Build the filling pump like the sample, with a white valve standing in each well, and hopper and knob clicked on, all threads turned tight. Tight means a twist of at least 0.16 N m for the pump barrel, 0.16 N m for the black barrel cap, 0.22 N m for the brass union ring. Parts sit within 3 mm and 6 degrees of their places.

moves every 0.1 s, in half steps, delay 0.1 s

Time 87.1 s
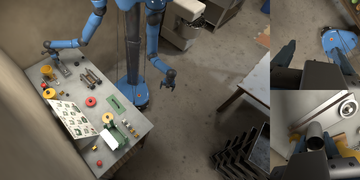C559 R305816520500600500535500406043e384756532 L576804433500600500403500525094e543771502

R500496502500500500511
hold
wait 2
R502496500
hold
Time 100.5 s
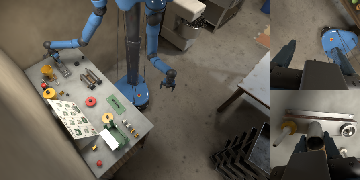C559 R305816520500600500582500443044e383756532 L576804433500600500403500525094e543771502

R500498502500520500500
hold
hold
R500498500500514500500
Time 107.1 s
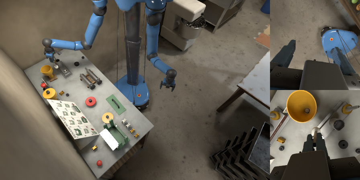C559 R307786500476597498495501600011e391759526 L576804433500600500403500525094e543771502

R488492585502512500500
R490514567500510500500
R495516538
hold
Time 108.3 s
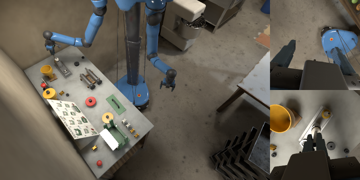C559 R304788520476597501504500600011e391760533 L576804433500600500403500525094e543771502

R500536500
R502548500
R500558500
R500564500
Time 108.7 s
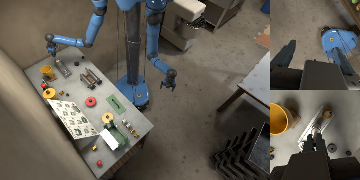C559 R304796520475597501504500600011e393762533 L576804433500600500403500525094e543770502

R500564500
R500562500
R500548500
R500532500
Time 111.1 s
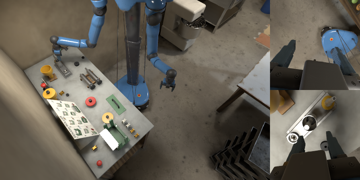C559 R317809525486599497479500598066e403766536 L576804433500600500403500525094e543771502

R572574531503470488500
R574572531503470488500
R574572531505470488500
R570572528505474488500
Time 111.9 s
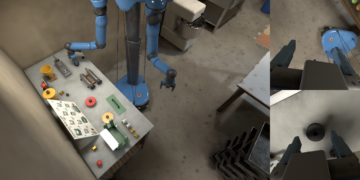C559 R342835536500600500447500585076e421770540 L576804433500600500403500525094e543771502

R500500500500500500500
hold
R500502500500500500494
R498522500
R496542502
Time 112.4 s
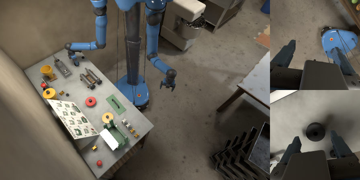C559 R342837536500600500446500584070e421770540 L576804433500600500403500525094e543771502

R498538502
R498522502
hold
hold
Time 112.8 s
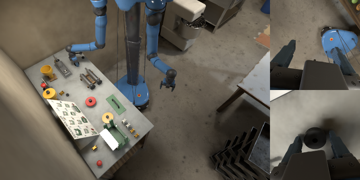C559 R341843536500600500446500584070e420770540 L575804433500600500403500525094e543771502

R500500500500500500473
hold
hold
hold
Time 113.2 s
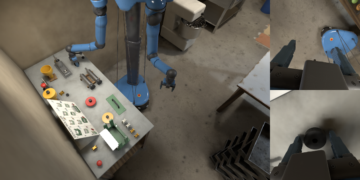C559 R341843536500600500446500584070e419770540 L576804433500600500403500525094e543771502

hold
hold
R502498500
hold
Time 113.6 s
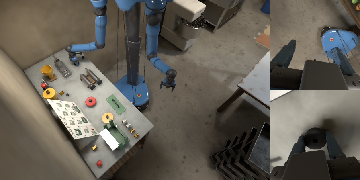C559 R341843536500600500446500584052e419770540 L576804433500600500403500525094e543771502

hold
hold
R500490500
R498476500500494500500
R488454495500464500500
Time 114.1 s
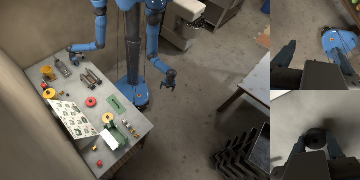C559 R341842536500600500446500584052e420770540 L576804433500600500403500525094e543771502

R477432488500432500500
R467416483500412500500
R462410478498400500500
R456406478498396498500
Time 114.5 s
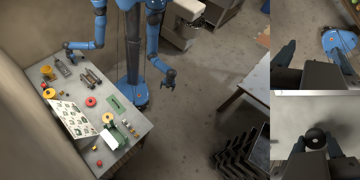C559 R337828534500600500415500552052e417770539 L576804433500600500403500525094e543771502

R454408478500396500500
R452408476500396502500
R450410475500396502500
R444418475501398508500
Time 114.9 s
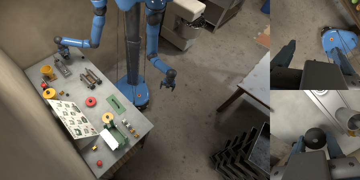C559 R325805528499600500406499466052e401765536 L576804433500600500403500525094e543771502

R440430475503398514500
R436452476503398508500
R434474478504402498500
R445502483505418492500
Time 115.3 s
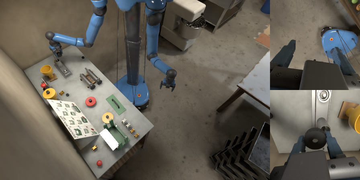C559 R312792522494600499458497409052e387758533 L576804433500600500403500525094e543771502

R463520489503440490500
R482518494501468494500
hold
hold
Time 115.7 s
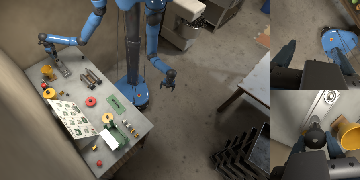C559 R304794520501600500494500400052e381754532 L575804433500600500403500525094e543771502

hold
hold
hold
R498508500
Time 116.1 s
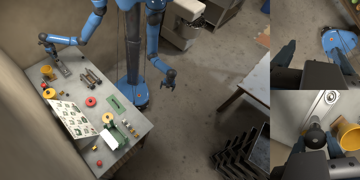C559 R305794520500600500494500400052e381754532 L576804433500600500403500525094e543771502

R498516500
R500520500
R502524502
R502530502
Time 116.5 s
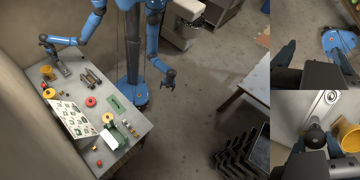C559 R305798520500600500494500400052e382755532 L575804433500600500403500525094e543771502

R500538500
R500540500
R500540500
R500532500
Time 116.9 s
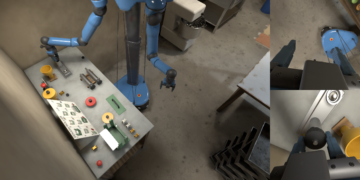C559 R305806520500600500494500400052e383756532 L576804433500600500403500525094e543771502

R500520500
R500510500
hold
hold
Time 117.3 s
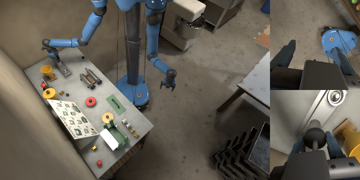C559 R305810520500600500494500400052e383756532 L576804433500600500403500525094e543771502

hold
R498500502500546500500
R498500502500592500500
R498500502500608500500
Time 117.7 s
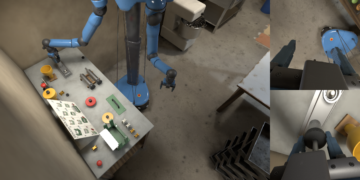C559 R305810520500600500470500405052e383756532 L576804433500600500403500525094e543771502

R498500502500610500500
R498500502502610500500
R498500502502610500500
R498500502500612500500
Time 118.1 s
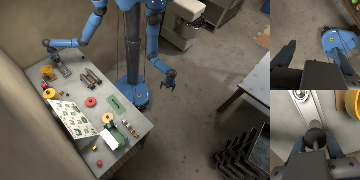C559 R305811520500600500410500457052e383756532 L576804433500600500403500525094e543771502

R498500502500612500500
R500498502500610500500
R500498502500610500500
R500498502500608498500
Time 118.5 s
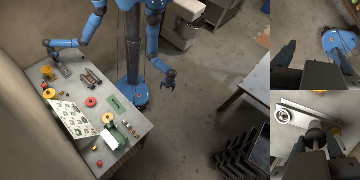C559 R305811520500600500413500549052e384756532 L575804433500600500403500525094e543771502

R500498502500608498500
R500498502500610500500
R500498502500610500500
R500498502500608498500
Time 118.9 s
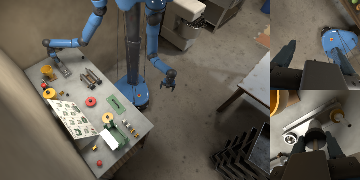C559 R305811520500600500468500595052e384756532 L576804433500600500403500525094e543771502

R500498502500608500500
R500498502500608500500
R500498502500610500500
R500498500500610500500
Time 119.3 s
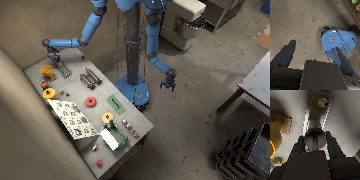C559 R305811520500600500549500587052e383756532 L576804433500600500403500525094e543771502

R500498500500608500500
R500498500500608500500
R500498500500608500500
R500498500500608500500
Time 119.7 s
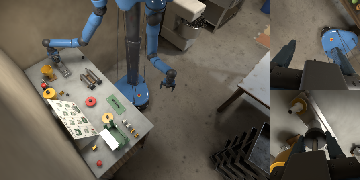C559 R305811520500600500599500512052e383756532 L576804433500600500403500525094e543771502

R500496500500610500500
R500496500500610500500
R498496500500608500500
R498496500500608500500
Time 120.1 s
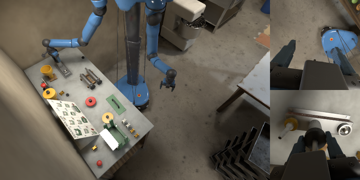C559 R305811520500600500582500442052e384756532 L575804433500600500403500525094e543771502

R498496500500602500500
R498496500500562500500
R498496500500522500500
hold
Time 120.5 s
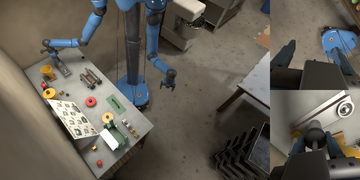C559 R305811520500600500535500406052e384756532 L576804433500600500403500525094e543771502

hold
R498496502500498500512
hold
hold
hold
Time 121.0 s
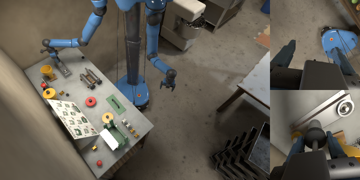C559 R304810520500600500535500406063e383756532 L576804433500600500403500525094e543771502

R502502500500492500500
R502502500500454500500
R502500500500412500500
R500500500500394500500
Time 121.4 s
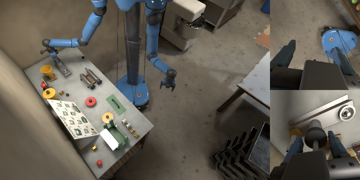C559 R305811520500600500557500418064e383756532 L576804433500600500403500525094e543771502

R500500500500392500500
R500500500500392500500
R500500500500390500500
R500500500500390500500
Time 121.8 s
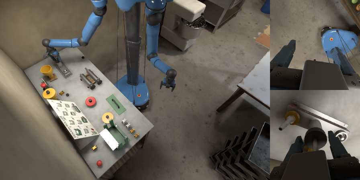C559 R305811520500600500600500498064e383756532 L576804433500600500403500525094e543771502

R500500500500392500500
R500500500500392500500
R500500500500392500500
R500500500500390500500
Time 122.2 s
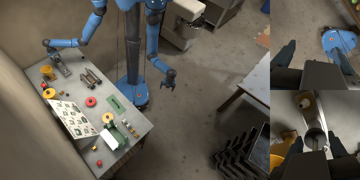C559 R304811520500600500576500565064e383756532 L576804433500600500403500525094e543771502

R500500500500390500500
R502500500500392498500
R502500500500392498500
R500500500500392500500
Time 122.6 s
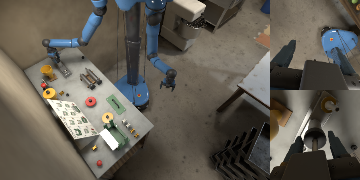C559 R305811520501600500492500600064e383756532 L576804433500600500403500525094e543771502

R500500500500392500500
R500500500500392500500
R500498500500392500500
R500500500500390500500
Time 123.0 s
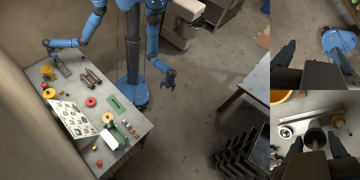C559 R305811520500600500428500569064e383756532 L576804433500600500403500525094e543771502

R500500500500390500500
R500500500500392500500
R500500500498392500500
R500500500498392500500
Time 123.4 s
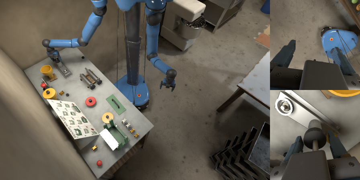C559 R305811520500600500400500492064e383756532 L576804433500600500403500525094e543771502

R500500502500392500500
R500500500500392500500
R500500500500390500500
R500500500500390500500
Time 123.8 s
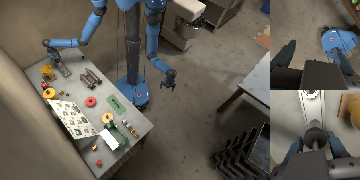C559 R305811520501600500448500415064e383756532 L576804433500600500403500525094e543771502

R500500500500400500479
R500498500500438500500
hold
hold
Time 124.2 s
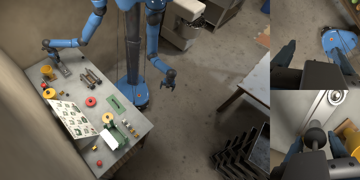C559 R305811520501600500494500400053e383756532 L576804433500600500403500525094e543771502

R500500500500500500500
hold
R500500500500508500500
R500500500500546500500
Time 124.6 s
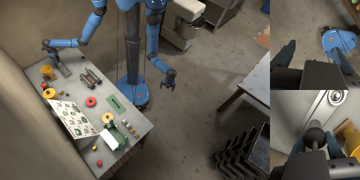C559 R305811520501600500493500400052e383756532 L576804433500600500403500525094e543771502

R500500500500588500500
R500500500500606502500
R500500500500608502500
R500500500500608500500
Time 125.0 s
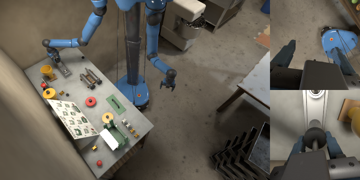C559 R305811520500600500434500425052e383756532 L576804433500600500403500525094e543771502

R500500500500608500500
R500500500500610500500
R500500500500610500500
R498500500502608500500
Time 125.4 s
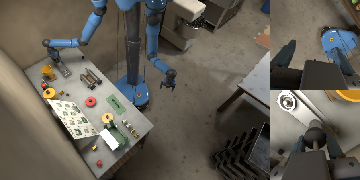C559 R305811520501600500400501499052e383756532 L576804433500600500403500525094e543771502

R498500500502608500500
R498498500500608500500
R498498500500608500500
R498498500502610500500
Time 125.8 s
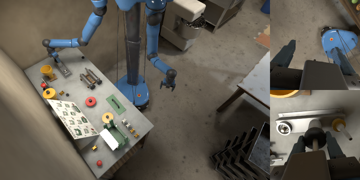C559 R305811520501600500440501580052e383756532 L576804433500600500403500525094e543771502

R498498500502610500500
R498498500502608500500
R498498500502608500500
R498498502502608500500
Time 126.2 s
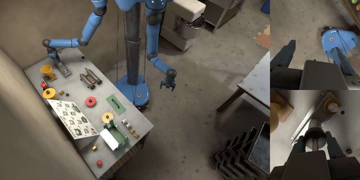C559 R305812520500600499519501598052e384756532 L576804433500600500403500525094e543771502

R498498502502610500500
R498498502502610500500
R498498502502608498500
R498498502502608498500
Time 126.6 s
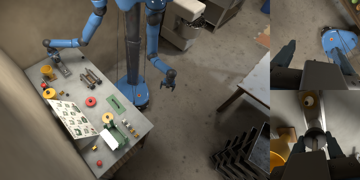C559 R305812520500600499586501551052e384756532 L576804433500600500403500525094e543771502

R498498502502610498500
R498498502500610498500
R498498502500608498500
R500498502500608498500
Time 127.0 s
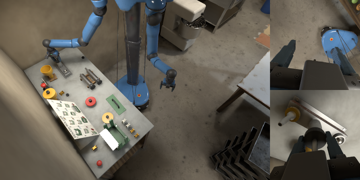C559 R305812520499600500596501471052e384756532 L576804433500600500403500525094e543771502

R500496502500610498500
R500496502500610498500
R500496502500602498500
R500496502500562498500
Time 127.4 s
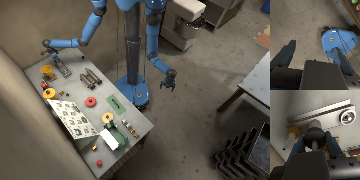C559 R305812520500600501544501410052e384756532 L575804433500600500403500525094e543771502

hold
R500496502498504500500
hold
hold
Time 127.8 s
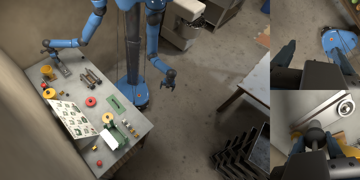C559 R305812520500600500535500406052e383756532 L576804433500600500403500525094e543771502

R500496502498498500512
hold
hold
hold
R502500500500492500500
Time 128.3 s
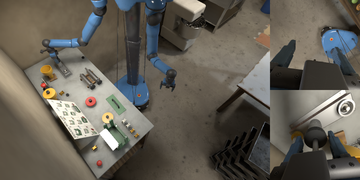C559 R304811520500600500536500407064e383756532 L576804433500600500403500525094e543770502

R502502498500454500500
R500502498500414500500
R500500500500396500500
R500500500500392500500
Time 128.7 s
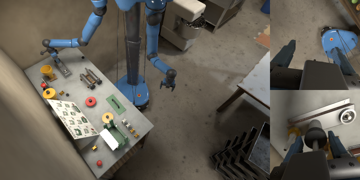C559 R304811520500600500573500431064e383756532 L576804433500600500403500525094e543771502

R502500500500390500500
R502500500500390500500
R500500500500392500500
R500500500500392498500
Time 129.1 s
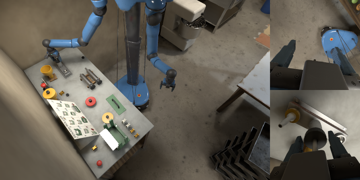C559 R305812520500600500600500508064e384756532 L576804433500600500403500525094e543771502

R500498500500392498500
R500498500500390500500
R500500500500390500500
R500500500500392500500
